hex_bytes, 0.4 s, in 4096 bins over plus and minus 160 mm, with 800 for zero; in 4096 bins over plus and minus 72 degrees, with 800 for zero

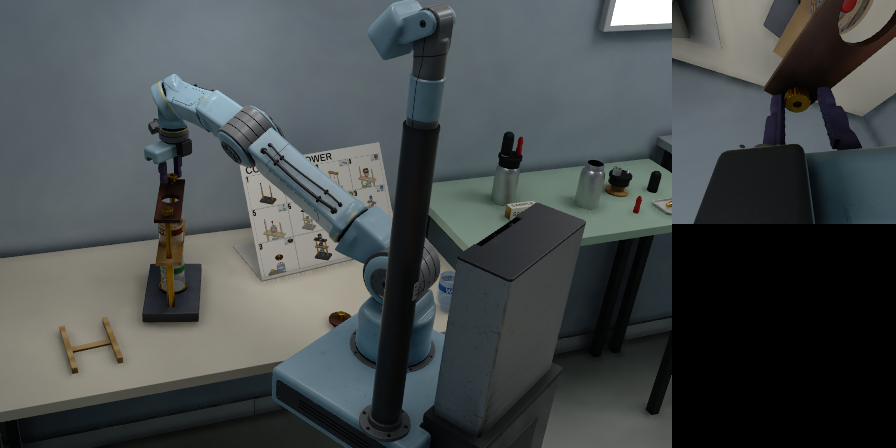R -327 862 1758, 1 100 1, -59 2 -80, 34. Base. Camera 1159, 3 49 87, 100 -6 0

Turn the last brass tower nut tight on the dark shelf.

76E83D7FF7FE7FB30187E800800800
